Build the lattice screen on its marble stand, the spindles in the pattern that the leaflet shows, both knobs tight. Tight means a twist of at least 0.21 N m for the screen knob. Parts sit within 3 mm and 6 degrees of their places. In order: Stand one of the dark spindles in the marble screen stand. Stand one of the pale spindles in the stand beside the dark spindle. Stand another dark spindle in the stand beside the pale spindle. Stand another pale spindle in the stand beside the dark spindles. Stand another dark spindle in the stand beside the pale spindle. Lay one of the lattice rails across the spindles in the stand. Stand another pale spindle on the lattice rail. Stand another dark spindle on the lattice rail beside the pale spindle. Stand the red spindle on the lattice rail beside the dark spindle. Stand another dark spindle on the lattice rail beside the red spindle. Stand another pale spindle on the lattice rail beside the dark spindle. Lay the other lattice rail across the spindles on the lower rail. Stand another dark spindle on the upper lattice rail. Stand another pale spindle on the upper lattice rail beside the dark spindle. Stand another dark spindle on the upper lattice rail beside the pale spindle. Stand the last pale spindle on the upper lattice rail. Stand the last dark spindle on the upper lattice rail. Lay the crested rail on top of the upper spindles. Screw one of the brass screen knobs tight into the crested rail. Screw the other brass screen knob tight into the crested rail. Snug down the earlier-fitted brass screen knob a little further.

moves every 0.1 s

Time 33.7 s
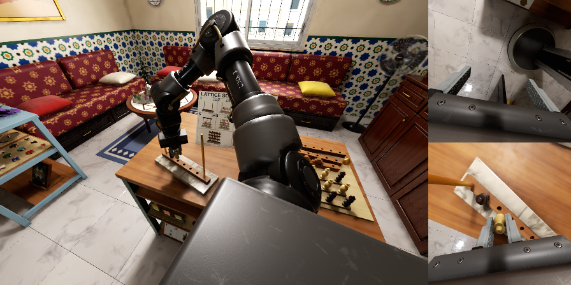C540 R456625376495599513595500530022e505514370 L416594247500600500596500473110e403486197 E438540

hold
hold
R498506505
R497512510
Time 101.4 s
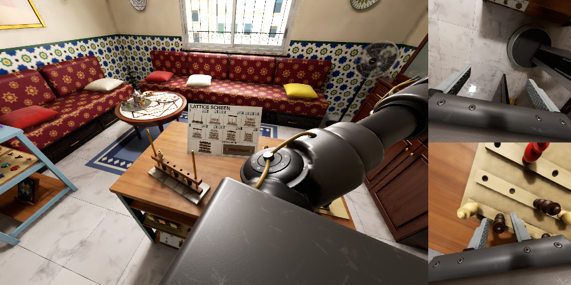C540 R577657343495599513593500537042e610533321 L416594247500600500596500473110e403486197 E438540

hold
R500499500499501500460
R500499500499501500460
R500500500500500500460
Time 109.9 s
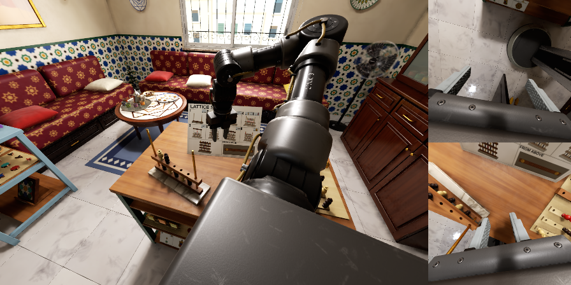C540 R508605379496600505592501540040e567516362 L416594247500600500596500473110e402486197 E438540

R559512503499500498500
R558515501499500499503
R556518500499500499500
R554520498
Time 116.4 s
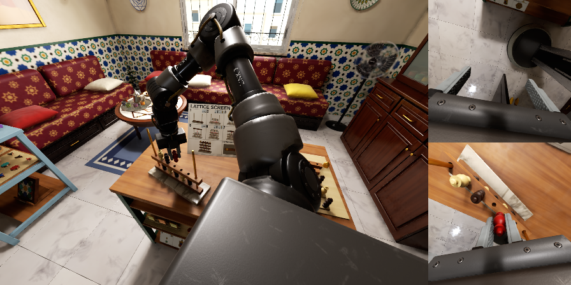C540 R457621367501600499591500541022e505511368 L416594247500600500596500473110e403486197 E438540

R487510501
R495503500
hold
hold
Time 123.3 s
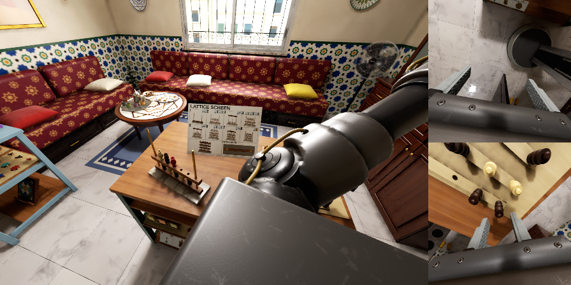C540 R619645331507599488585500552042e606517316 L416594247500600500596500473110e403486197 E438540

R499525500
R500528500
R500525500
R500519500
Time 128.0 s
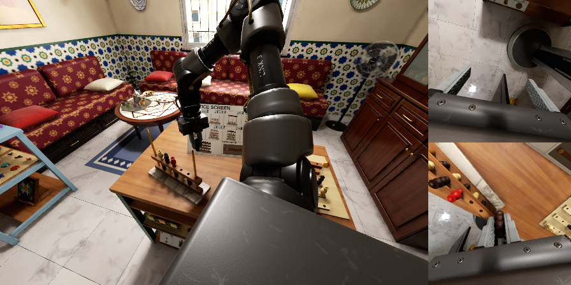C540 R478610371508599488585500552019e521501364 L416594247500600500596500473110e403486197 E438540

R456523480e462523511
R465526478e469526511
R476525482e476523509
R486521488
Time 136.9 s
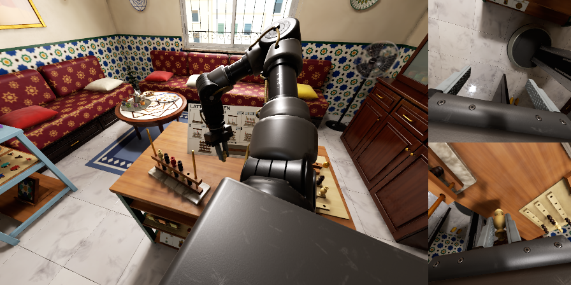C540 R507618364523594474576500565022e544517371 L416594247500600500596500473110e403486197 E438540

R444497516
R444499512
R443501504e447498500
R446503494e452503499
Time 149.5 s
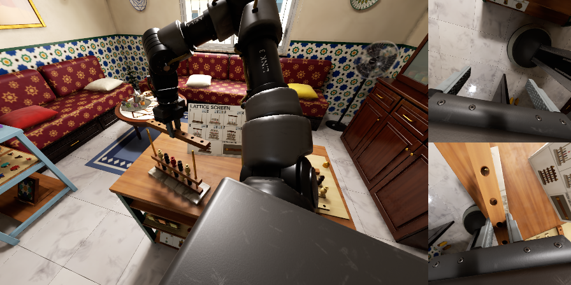C540 R459591369501600500554499584025e519496360 L416594247500600500596500473110e403486197 E438540

R469499497e476512506
R484500498500501501500
hold
hold
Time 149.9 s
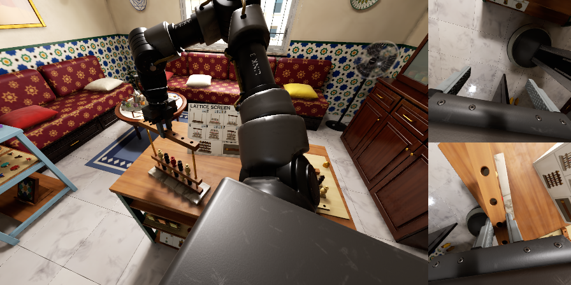C540 R453591368500600500555500583025e512499362 L416594247500600500596500473110e403486197 E438540

hold
hold
R500505500
R500510501
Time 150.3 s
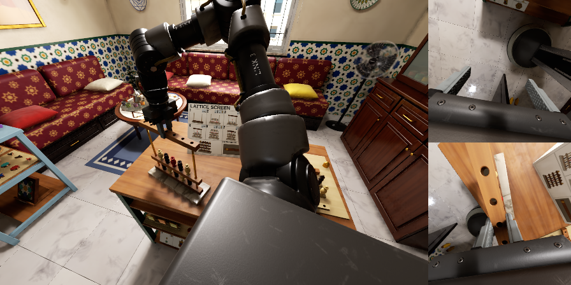C540 R453592368500600500555500583025e512500362 L416594247500600500596500473110e403486197 E438540

R501511501
R500509500
R500509499
R500508499
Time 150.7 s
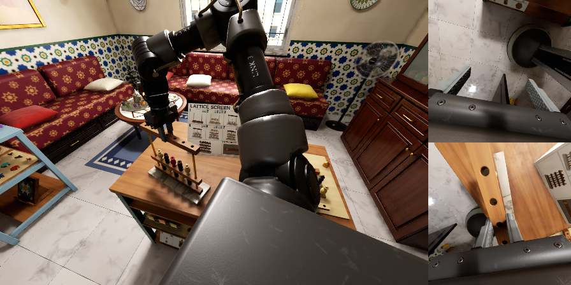C540 R453596368500600500555500583025e511502363 L416594247500600500596500473110e403486197 E438540

R500505500
hold
hold
hold
R500510499
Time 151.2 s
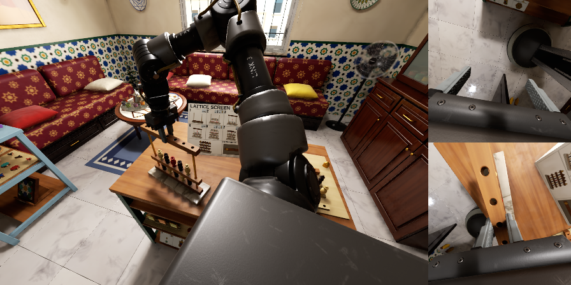C540 R453597368500600500555500583025e511502364 L416594247500600500596500473110e403486197 E438540

R500522499
R500534500
R500539501
R500539500
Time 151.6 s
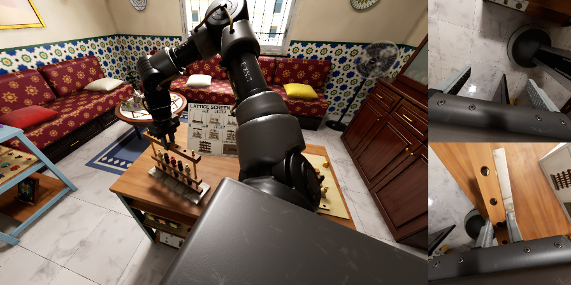C540 R453609368500600500555500583025e508508367 L416594247500600500596500473110e403486197 E438540

R500534499
R501524499
R500516500
R500512500
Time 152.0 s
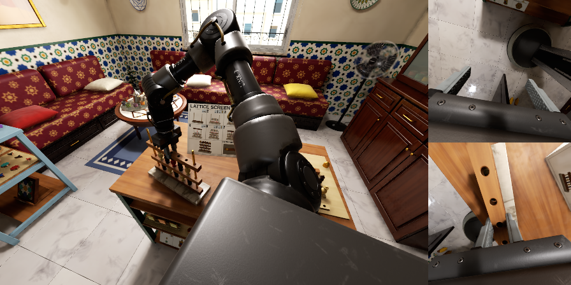C540 R453620368500600500555500583025e504514369 L416594247500600500596500473110e403486197 E438540

R500511500
hold
R500502500
hold
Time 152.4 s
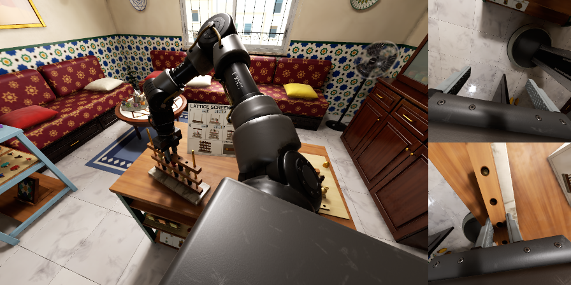C540 R453623368500600500555500583025e503516370 L416594247500600500596500473110e403486197 E438540

hold
R501500500500500500515
hold
hold
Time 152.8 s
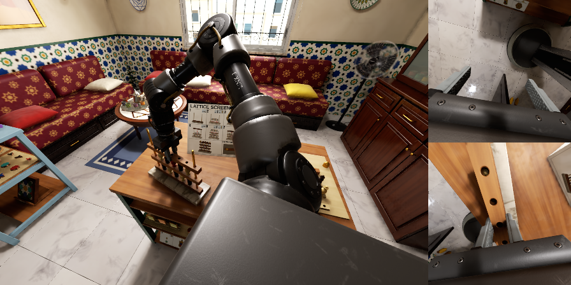C540 R453623368500600500555500583030e503516370 L416594247500600500596500473110e403486197 E438540

hold
R500500499
hold
hold
hold
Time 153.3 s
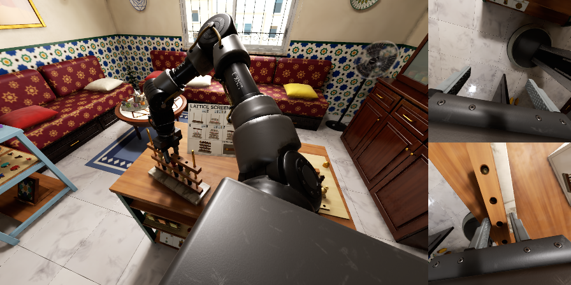C540 R453623368500600500555500583040e503516370 L416594247500600500596500473110e403486197 E438540

R500489500
R503479502e511491499
R516475508500501500500
R532479515500503501500
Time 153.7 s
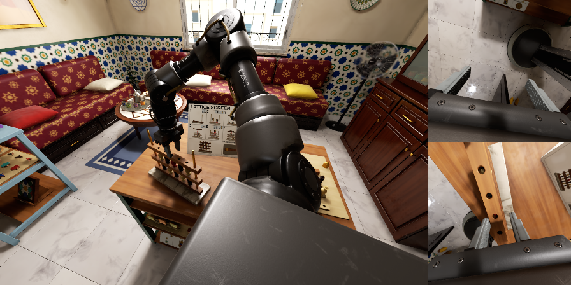C540 R457616370500600500556500583040e508513370 L416595247500600500596500473110e403486197 E438540

R546488517501504502500
R554498514501505502500
R557505508502506502500
R556508505502507502500
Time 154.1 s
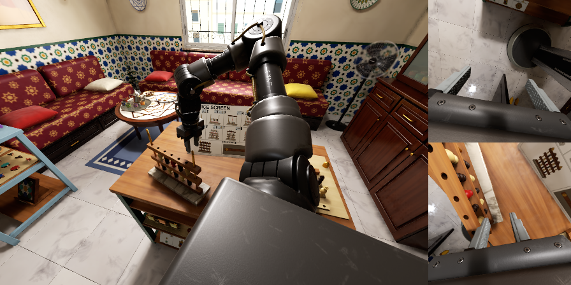C540 R478615375496600502562501579040e532516372 L416594247500600500596500473110e402486197 E438540

R554509502502508502500
R553510501502508501500
R545509501502506501500
R536508501502505501500e542531493
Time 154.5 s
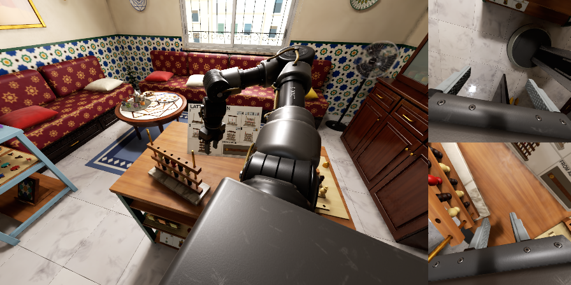C540 R497619375494600505569501573040e557532372 L416594247500600500596500473110e402486197 E438540

R529507500502504500500e530508490
R530506500502504500500e524483484
R537507499501505500500e523464477
R546510498502507501500e527457470
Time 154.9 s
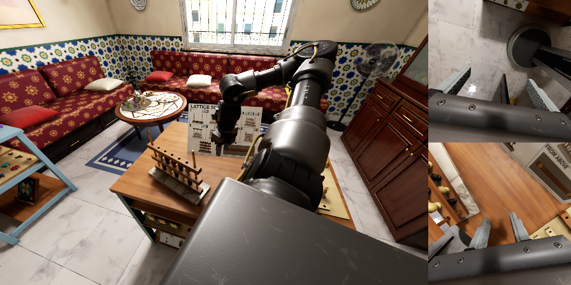C540 R510622375493600507573500568040e569528366 L416595247500600500596500473110e403486197 E438540

R553512498502508502500
R556512498502508502500
R557512497502508502500
R557513495502508502500
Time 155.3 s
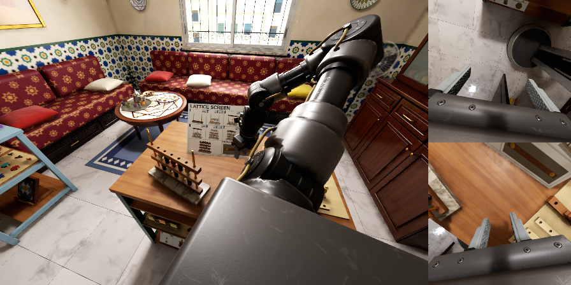C540 R532626374491599512580500560040e580516353 L416594247500600500596500473110e403486197 E438540

R557513494503508502500
R557513493503507501500
R558513491502507501500
R556513489502507501500
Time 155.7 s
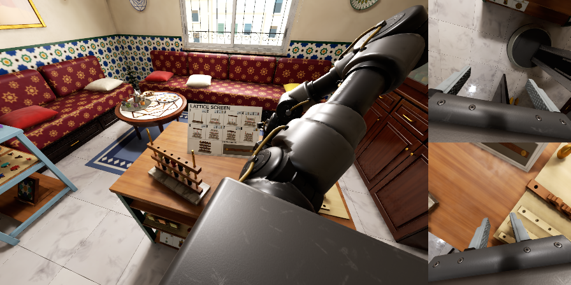C540 R554632371490598516586500551040e591513340 L416594247500600500596500473110e403486197 E438540

R555513486502507501500
R554512483503507501500
R553512479503507501500
R552512476502506501500
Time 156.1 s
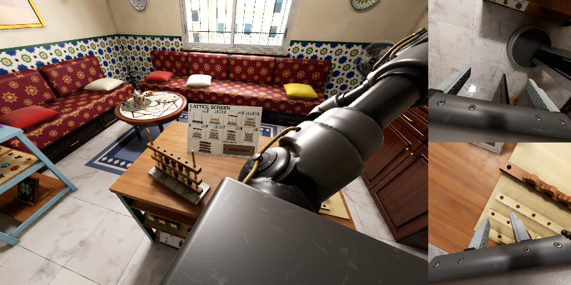C540 R576637364490597521590500543040e600514326 L416594247500600500596500473110e403486197 E438540

R549512475502505501500e516503470
R545512477502505501500e506498485
R536512481501504500500e502499494
R527512486500503500500e504505495
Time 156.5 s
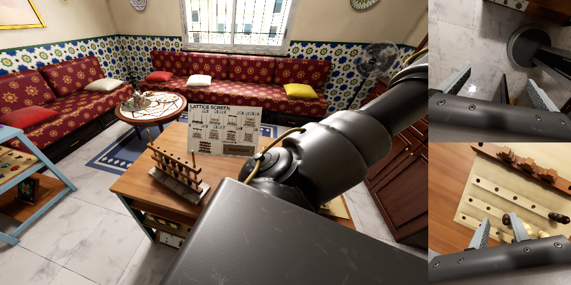C540 R592642356490597523593500538040e604515318 L416594247500600500596500473110e403486197 E438540

R514508493501502500500
R506504496
hold
hold
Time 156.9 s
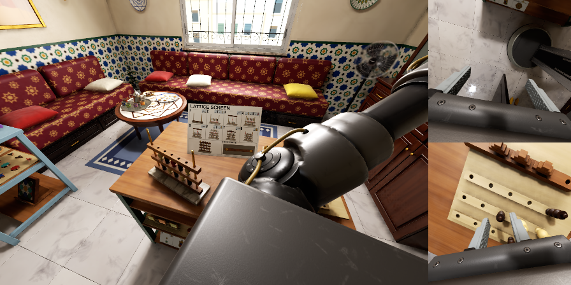C540 R595643354490596524593500537040e606517316 L416594247500600500596500473110e402486197 E438540

hold
hold
hold
R500499501
hold
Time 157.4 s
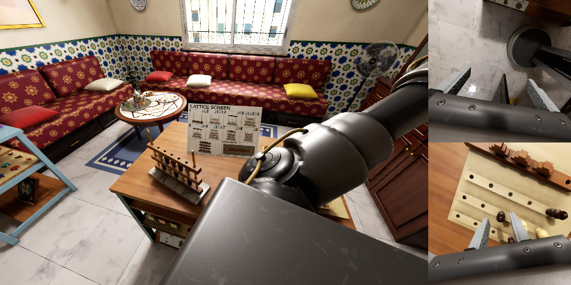C540 R595643354490597524593500537040e606517316 L416594247500600500596500473110e403486197 E438540

hold
hold
R500508500
R500517499
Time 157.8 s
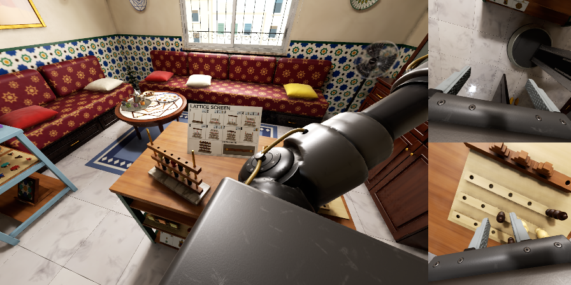C540 R595644354490597524593500537040e606517316 L416594247500600500596500473110e403486197 E438540

R500525500
R501528500
R500526500
R500519499
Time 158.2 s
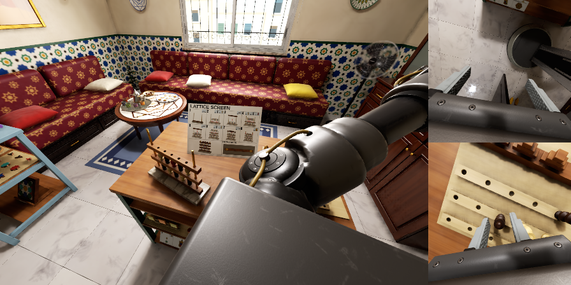C540 R595654354490597524593500537040e609527319 L416594247500600500596500473110e403486197 E438540

R500510499
hold
R500500500
R500499500500500500460
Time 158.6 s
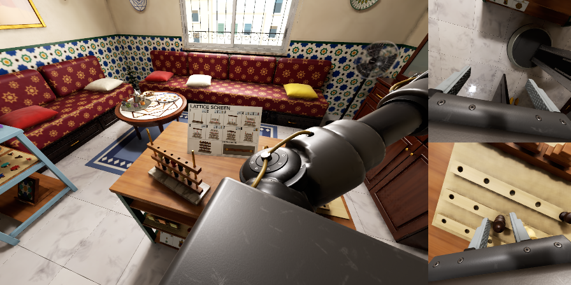C540 R595657354490597524593500537040e610530320 L416594247500600500596500473110e403486197 E438540

hold
hold
hold
hold
